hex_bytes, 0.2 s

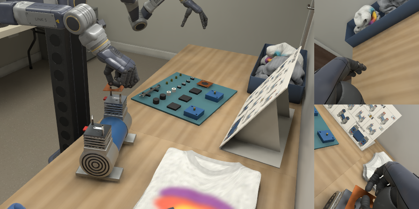R -84 433 867, 0 100 0, 99 0 -15, 2, tips 18 34 107, 18 57 108, 7 45 63, -10 43 55, -22 42 51. L 218 451 1700, 0 100 0, -99 0 14, 96, tips 15 12 123, 21 -106 124, 4 -106 125, -13 -107 122, -28 -104 102. Base. Camera 1425, 2 49 87, 100 -5 0

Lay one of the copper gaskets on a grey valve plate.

8137FE81883581D81DFF5800800800800800800800800800800800800800800800800800800800800800000800800800800800800800800800800800800800800800800800800
